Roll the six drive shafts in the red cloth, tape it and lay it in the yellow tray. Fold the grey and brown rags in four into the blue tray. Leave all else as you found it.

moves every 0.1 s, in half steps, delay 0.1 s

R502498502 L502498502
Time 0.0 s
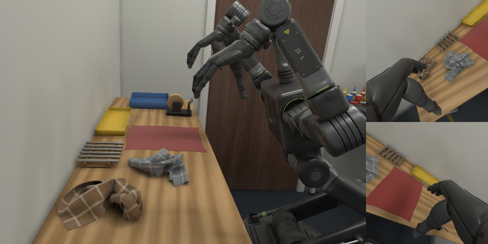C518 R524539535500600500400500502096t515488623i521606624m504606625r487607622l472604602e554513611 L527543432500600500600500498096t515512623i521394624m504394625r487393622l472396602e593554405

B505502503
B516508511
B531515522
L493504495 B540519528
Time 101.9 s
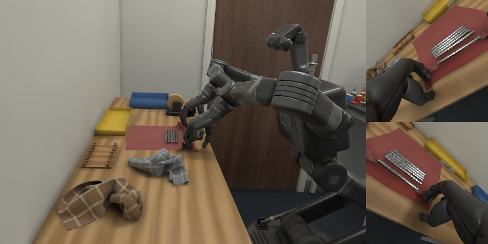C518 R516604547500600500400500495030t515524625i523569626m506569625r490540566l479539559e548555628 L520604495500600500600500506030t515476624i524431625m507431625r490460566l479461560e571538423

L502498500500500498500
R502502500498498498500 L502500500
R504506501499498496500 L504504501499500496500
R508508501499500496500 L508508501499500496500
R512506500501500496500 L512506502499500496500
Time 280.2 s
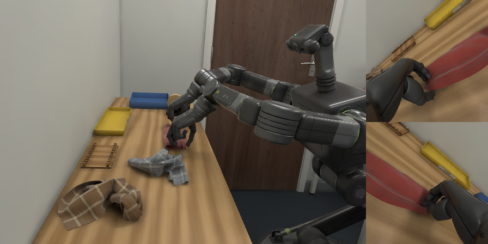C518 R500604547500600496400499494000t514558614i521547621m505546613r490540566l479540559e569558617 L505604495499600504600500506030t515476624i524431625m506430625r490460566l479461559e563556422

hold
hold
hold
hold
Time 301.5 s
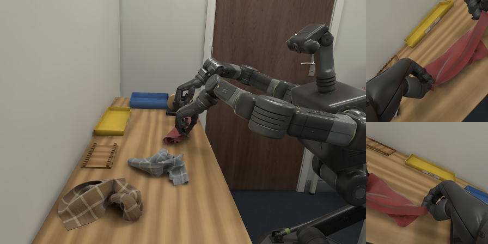C518 R505589561490596473401489500000t514558613i521547621m505546613r490540566l479540559e587561632 L509600512499600506597502478000t514456622i525449625m506450625r489457556l478458551e561555429

hold
hold
Li495517492
hold
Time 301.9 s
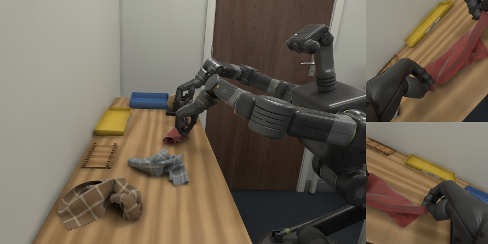C518 R505589561490596473401489500000t514558613i521548621m505546613r490540566l479540559e587561632 L509600512499600506597502478000t514455622i524449625m506450625r489457556l478458551e561555429

Ri502551504
hold
Rt498438509
hold
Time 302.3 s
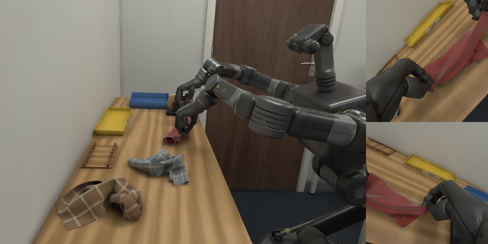C518 R505589561490596473401489500000t514558613i521548621m505546613r490540566l479540559e587561632 L509600512499600506597502478000t513455622i522448626m505450625r489457556l478458551e561555429

hold
hold
Rt498438510
Ri501551505
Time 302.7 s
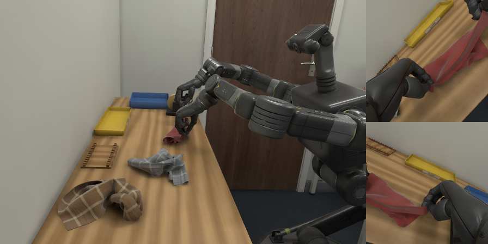C518 R505589561490596473401489500000t514558613i521547621m505546613r490540566l479540559e587561632 L509600512499600506597502478000t513455622i522448626m505450625r489457556l478458551e561555429

R502498498500502498500 L500494498
R502498498500504498500t500436510i501550504 L498490498502502500500
R503498496502506498500 L494484497502504500500
R505498495504506499500t499436509 L491482494502506498500
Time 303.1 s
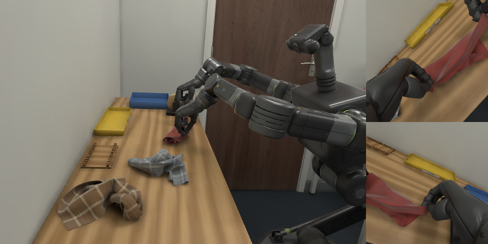C518 R505589561490596473400490502000t514558614i521548621m505546613r490540566l479540559e587560632 L508599512499600507597502477000t513455622i522448626m505450625r489457556l478458551e561555428

R505498493505508497500t498436509 L489480492502506498500
R503498494505510497500 L489478492502506498500
R503498494505510497500t500436510 L489478492502508498500
R503498494505508497500t498436509i501549504 L487478492
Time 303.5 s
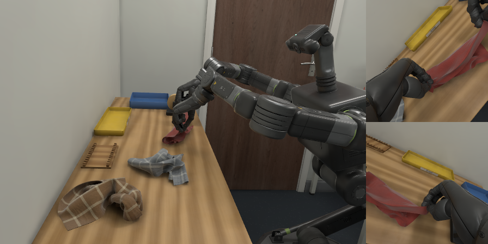C518 R506590560491597477401492507000t514558614i521548621m505546613r490540566l479540559e585559630 L506595511501600508596501472000t513455622i522448626m505450625r489457556l478458551e561555428

R503498494505508497500 L489480492502506500500e499492504
R503498494505508497500 L489478494502506500500
R505498493505510497500 L487480494502506498500
R505500493505510497500 L485480493502506498500
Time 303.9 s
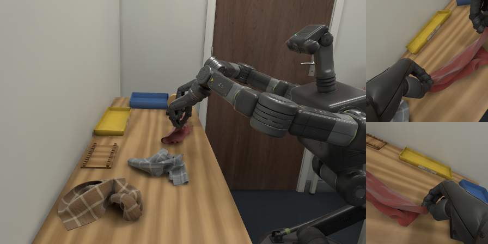C518 R506590559492598480401494513000t514558613i521547621m505546613r490540566l479540559e582558629 L503592510502600509595501468000t513455622i522448626m505450625r489457556l478458551e562553427

R503500492505510497500 L485484493502506500500
R503500492503510496500 L483484493500506500500
R505498493503510494500 L483486493500506500500
R505498493505510495500 L483484493502504500500
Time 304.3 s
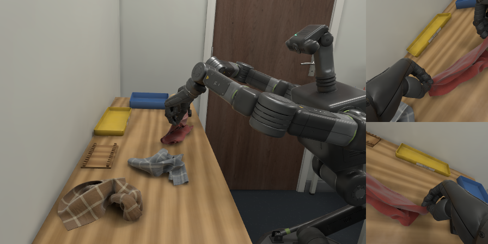C518 R507590558493598483402497520000t514558613i521547621m505546613r490540566l479540559e580556626 L499589509503600509593500464000t513455622i522448626m505450625r489457556l478458551e562553428

R506498491505510497500e486484485 L485486493502504500500
R503500492503510496500 L487486494502504500500
R503498494503506496500 L491490496
R503500496502504498500i500549504 L494494497500502500500
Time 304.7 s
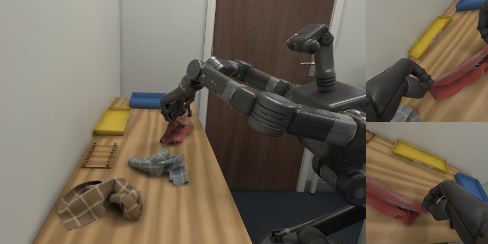C518 R507591557495599486404499527000t514558613i521547621m505546613r490540566l479540559e577554624 L496586508503599510592501462000t513455622i522448626m505449625r489457556l478458551e561553429

L498496498
Rt498435509
hold
hold
hold
